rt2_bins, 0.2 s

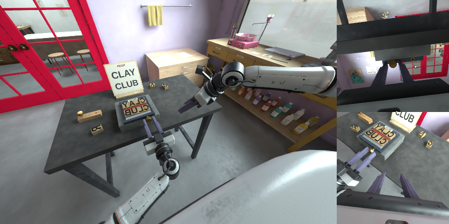R 490 -284 122, 50 29 -82, 50 -87 0, 54. L 534 -107 59, 100 0 0, 0 100 -3, 37. Base. Camera 144 -34 496, 65 -30 -70, -42 -91 0

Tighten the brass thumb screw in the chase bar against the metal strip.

0 128 128 128 128 128 128 147 128 127 128 40 128 126 181 128 128 128
